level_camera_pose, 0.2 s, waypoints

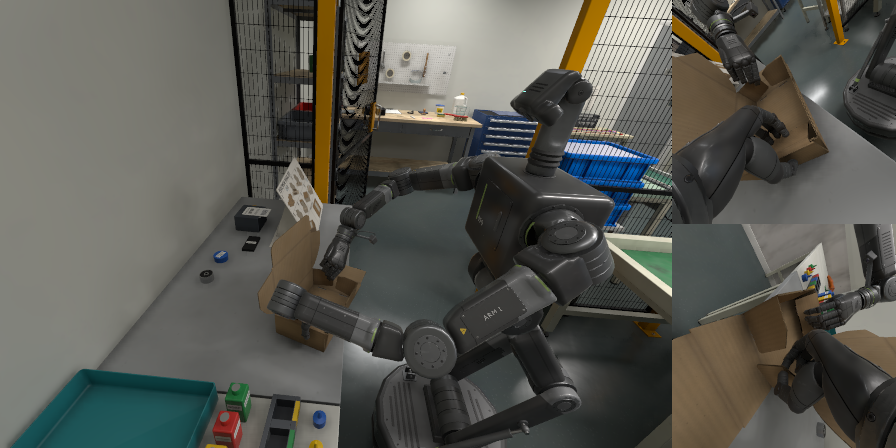R 5 674 812, -47 88 1, -3 0 -100, 0, tips 18 36 106, 19 50 108, 7 45 63, -10 43 56, -22 42 51. L -36 669 584, 0 100 0, -31 0 -95, 42, tips 16 -20 124, 21 -73 125, 4 -81 125, -12 -74 121, -27 -76 109. Base. Camera 1523, 3 49 87, 100 -5 0
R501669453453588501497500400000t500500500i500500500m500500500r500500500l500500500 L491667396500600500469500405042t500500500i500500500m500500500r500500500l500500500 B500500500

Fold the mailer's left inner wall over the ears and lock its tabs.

R501669453453588501498500400000t503515491i503488492m500499501l501499501 L491671396500600500469500405021t500495500i499505500m500503500r500501500l500502500 B500501500
